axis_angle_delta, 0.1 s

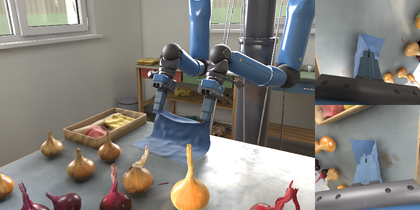R 466 -176 113, 45 0 -89, -89 0 -45, 2. L 466 27 115, 46 0 -89, 89 1 46, 2. Base. Camera 1262 435 452, -75 -58 -31, -60 80 -3

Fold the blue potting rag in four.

right position: -1.1 0.0 -1.0; rotation: 0.17 0.99 0.00 2.1; gripper: 0.3
left position: -1.1 0.0 -1.0; rotation: 0.17 0.99 0.00 2.1; gripper: 0.3
base: 0.0 0.0 0.0
